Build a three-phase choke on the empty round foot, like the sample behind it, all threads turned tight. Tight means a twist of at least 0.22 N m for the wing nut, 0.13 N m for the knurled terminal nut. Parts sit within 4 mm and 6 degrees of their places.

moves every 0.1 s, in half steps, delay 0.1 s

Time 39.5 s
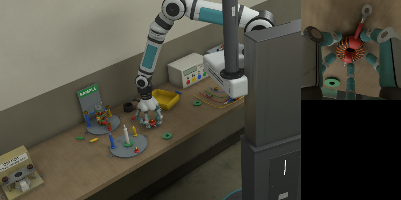C531 R462767635500600500600500508063t500461647i538488647m523532646r476532646l463488647e510615621

Rt500505500i495502500m497496500r503496500l505501500
Rt500505500r503496500l505501500
Rt500500499i495502500m497496500r503496500l501500500
R503498498t500499500i499500500m500501500r501499500
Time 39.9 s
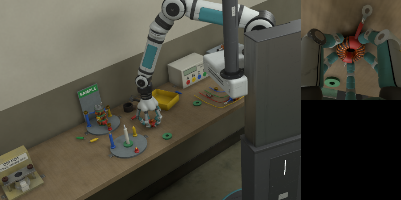C531 R462767635500600500600500508054t500465647i533489647m521528646r480527646l467490647e510615621

Rt500506498i494502498m496495498r503496498l507502497
Rt500511497i489504496m493491496r507492496l513504495
Rt500514495i484505493m490487494r509488494l517505493
Rt500512496i485505494m491487494r509488494
R502490499
R502476499
R501456497501492502500
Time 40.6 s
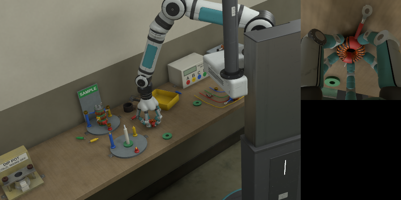C531 R462766635500600500600500508052t500466646i532490646m520528646r480527646l468490646e510615621

R497438492500474500500
R492430488500454500500
R491436482500442500500
R489444479500436500500
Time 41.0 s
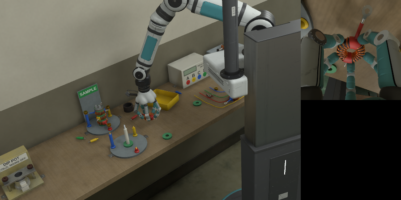C531 R461753633500600500593500537052t500466646i532490646m520528646r480527646l468490646e514604618

R487452477500434500500
R485456477500434500500
R486460475500434500500
R485464474500434500500
